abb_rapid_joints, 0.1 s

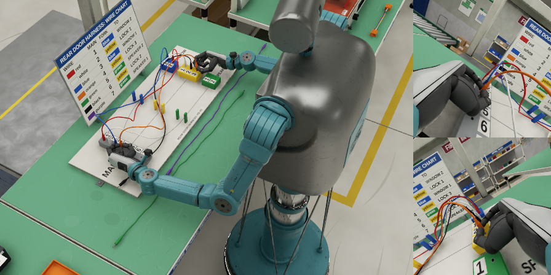R joints 5 19 -4 84 82 -18 12, 545 -235 55, 52 79 -31, 84 -55 2, 0, tips 18 36 106, 19 55 108, 6 45 62. L joints 12 12 3 74 93 -26 -6, 574 234 56, 53 -81 -24, -84 -54 -2, 0, tips 19 -36 106, 19 -55 108, 6 -45 63. Torso joints 392. Base. Camera -252 1070 1443, 32 -56 -77, -87 -49 -1
T_ROB_R: MoveAbsJ [5.2,19.0,-4.4,83.7,82.0,-17.7,12.3], vmax, fine, tool0;
T_ROB_R: g_MoveTo 0.0;
T_ROB_R: Set_thumb [17.9,35.6,106.4];
T_ROB_R: Set_index [18.8,54.6,107.7];
T_ROB_R: Set_middle [6.5,45.3,62.2];
T_ROB_L: MoveAbsJ [11.6,11.5,3.4,73.5,93.1,-25.5,-5.5], vmax, fine, tool0;
T_ROB_L: g_MoveTo 0.0;
T_ROB_L: Set_thumb [18.8,-36.3,106.4];
T_ROB_L: Set_index [18.7,-55.4,107.8];
T_ROB_L: Set_middle [6.4,-44.7,62.6];
Set_torso [392.0];
Set_base [0.0,0.0,0.0];

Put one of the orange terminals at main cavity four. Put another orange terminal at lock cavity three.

T_ROB_R: MoveAbsJ [5.1,18.8,-4.1,82.6,84.8,-17.9,9.0], vmax, fine, tool0;
T_ROB_R: g_MoveTo 0.1;
T_ROB_R: Set_thumb [19.8,54.0,94.9];
T_ROB_R: Set_index [22.9,37.1,94.3];
T_ROB_R: Set_middle [6.5,44.8,62.6];
T_ROB_L: MoveAbsJ [11.5,12.5,1.9,72.5,96.3,-24.5,-7.7], vmax, fine, tool0;
T_ROB_L: Set_thumb [20.7,-55.2,94.9];
T_ROB_L: Set_index [22.6,-37.3,94.6];
T_ROB_L: Set_middle [6.3,-44.2,63.2];
